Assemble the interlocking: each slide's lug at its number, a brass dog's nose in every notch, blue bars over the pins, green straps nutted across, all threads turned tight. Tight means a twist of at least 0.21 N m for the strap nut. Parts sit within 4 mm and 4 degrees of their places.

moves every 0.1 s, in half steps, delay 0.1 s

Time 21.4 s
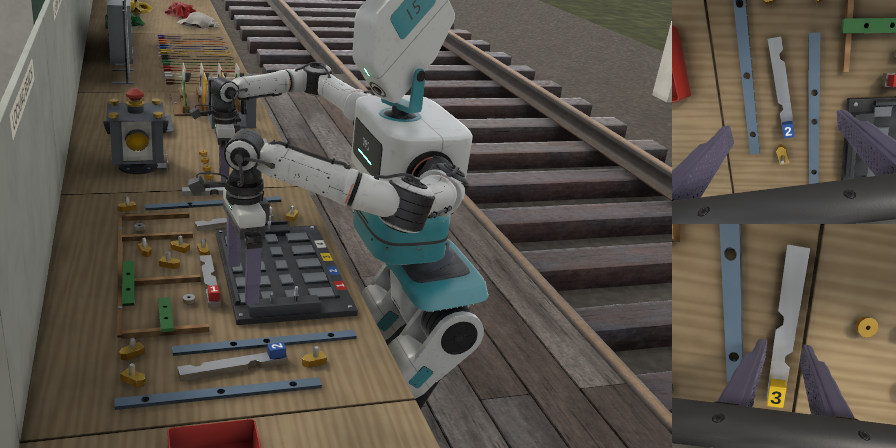C525 R428720771500600500479500598042e492652811 L463683563500600500465500594128e535635559

R503530501
R502540499498500501500
R500540500e499502498
R500528500e499494498
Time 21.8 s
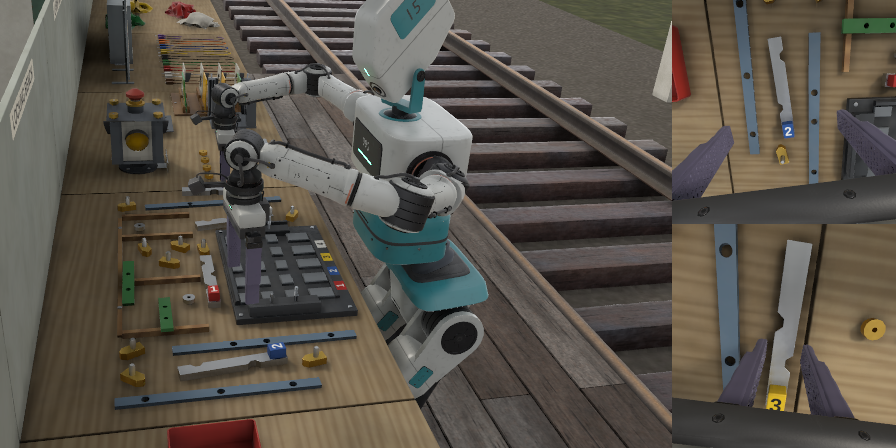C525 R428727772500600500480500598042e492653811 L463683563500600500465500594128e535635559

R499514498e497498499
hold
hold
R500500500
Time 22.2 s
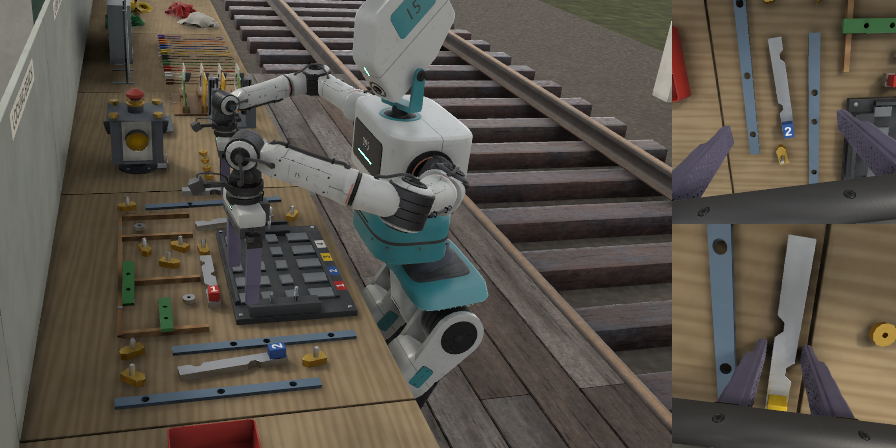C525 R428730771500600500479500598042e492653811 L463683563500600500465500594128e535635559

hold
R500500500500500500460
R501500502500500500460
R501500502500500500460
R500500500500500500462
hold
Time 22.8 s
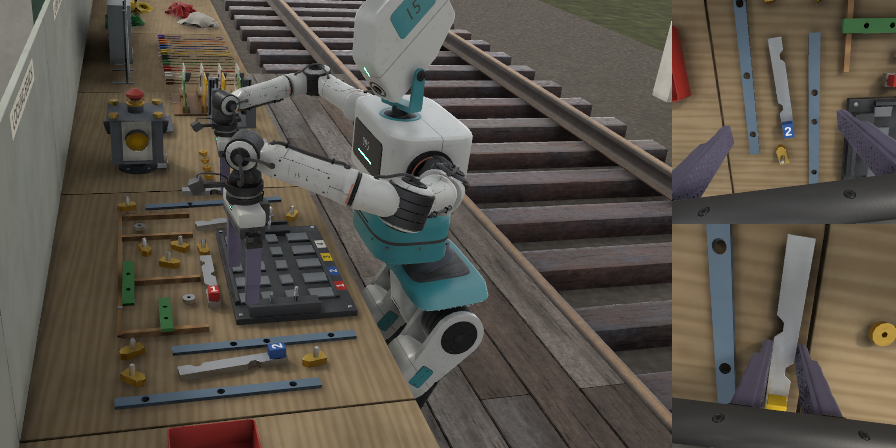C525 R428730772500600499480501598027e492653811 L463684563500600500465500594128e535635559

hold
R500496500 L500502500500500500460
R499474498 L500516500500500500460
R502444495 L500532500500500500460
R507412478 L502546499
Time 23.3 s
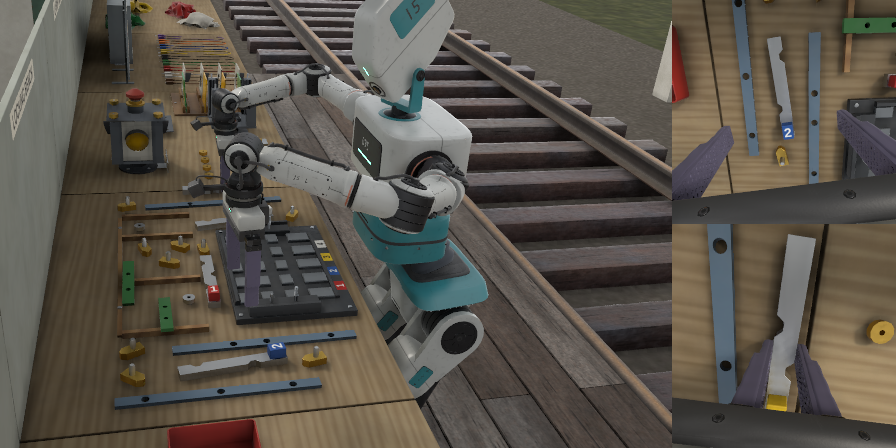C525 R429725771500600499480501598028e492652811 L463687563501600500465500594118e536637558

R518398460501498502500 L502558499501500502460
R529416429 L502566499501500502460
R542446402 L502570499500498500464
R549474390e468474476 L500570500
